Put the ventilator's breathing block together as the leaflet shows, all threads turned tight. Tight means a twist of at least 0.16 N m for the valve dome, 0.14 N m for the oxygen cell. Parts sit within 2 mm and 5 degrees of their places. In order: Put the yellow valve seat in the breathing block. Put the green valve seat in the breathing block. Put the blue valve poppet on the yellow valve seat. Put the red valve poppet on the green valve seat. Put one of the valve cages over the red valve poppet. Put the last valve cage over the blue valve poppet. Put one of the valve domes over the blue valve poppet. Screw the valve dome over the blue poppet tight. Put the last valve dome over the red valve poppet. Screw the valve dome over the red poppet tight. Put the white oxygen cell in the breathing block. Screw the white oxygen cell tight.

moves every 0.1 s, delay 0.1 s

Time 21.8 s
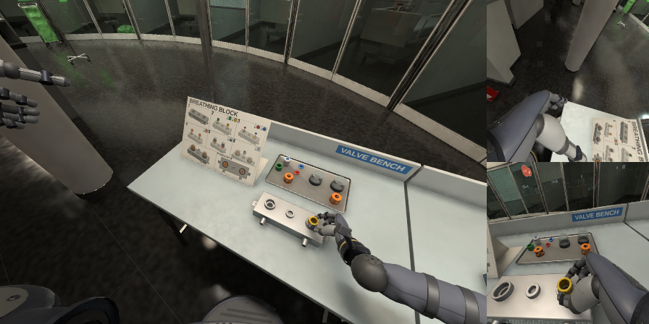C547 R562648316448571548568500573016t515525624i515566625m506545563r490543556l478542551e632588233 L409539327535566567590457495096t515512623i521394624m504394625r487393622l472396602e367525236

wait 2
Rt500514497i502487497
Rt500507499i501494499
R500501500t500499500i500501500
R500502500t500498500i500501500
Rt500497500i500503500
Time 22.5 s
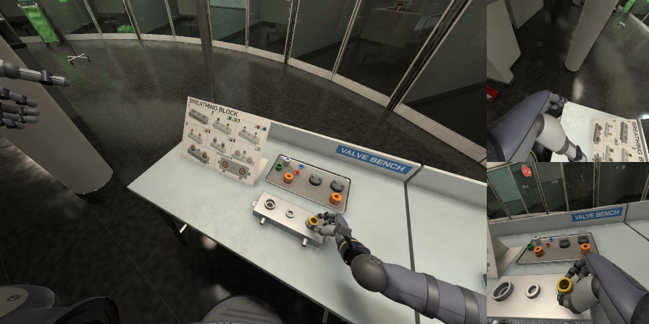C547 R562648316448571548568500573017t516524624i515567626m506545563r490543556l478542551e632588233 L409539327535566567590457495096t515512623i521394624m504394625r487393622l472396602e368525236

Rt500496500i500503500
Rt500492500i500510500m500499503r500498502l500499502
Rt499491500i500511500m500499506r500499504l501498503
Rt499494500i500507500r500498507l501498506
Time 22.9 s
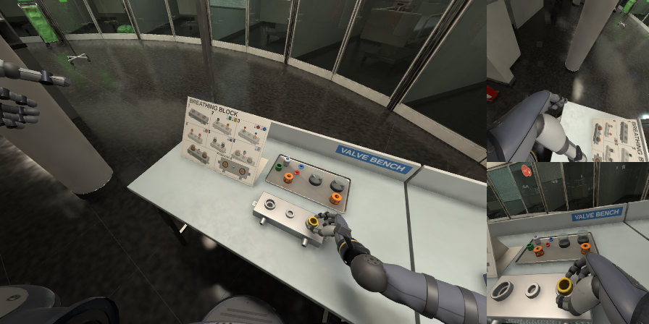C547 R562649316448571548568500573026t516518624i515574626m506544564r490542557l478541552e632588233 L409539327535566567590457495096t515512623i521394624m504394625r487393622l472396602e367525236

Rt499500500i500502500m500500506l500499503
Rt500502500i500499500m500500506r500499503l500500502
Rr500500502l500500502
Rm500500503r500500502
